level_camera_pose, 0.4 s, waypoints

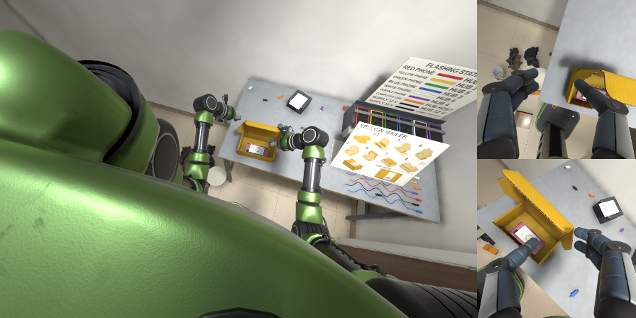R 195 737 412, -11 73 67, 82 -32 48, 54, tips 0 -36 145, 12 35 146, -12 35 146. L -53 759 521, 3 93 37, 100 0 -9, 55, tips 0 37 145, 12 -36 147, -12 -35 146. Base. Head 30 69. Camera 1815, 0 93 36, 100 0 0
R549684353489573567582468548054t500500500i500500500m500500500 L487690380503593537600500491055t500500500i500500500m500500500 B500500500 E500500

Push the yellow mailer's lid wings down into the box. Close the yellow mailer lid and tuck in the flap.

R554682354469575559591506541055m500499500 L487690380503593537600500491054
